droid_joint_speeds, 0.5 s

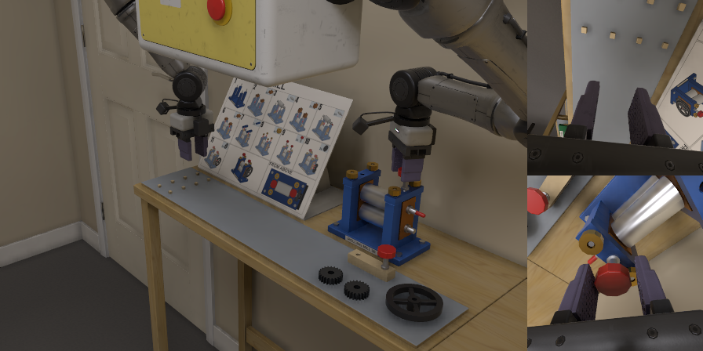R joints 49 21 -83 101 50 -88 -69, 405 -26 185, 0 1 -100, 54 84 1, 42. L joints 49 81 -110 109 52 -38 -43, 238 478 118, 0 0 -100, 100 -1 0, 34. Torso joints 626. Base. Camera -568 -680 668, 61 68 -40, 75 -67 1

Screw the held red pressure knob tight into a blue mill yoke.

[0.00, -0.01, 0.00, -0.01, 0.00, -0.01, -0.05, 0.70, 0.00, 0.00, 0.00, 0.00, 0.00, 0.00, -0.01, 0.64, 0.000, 0.000, 0.000, 0.000]
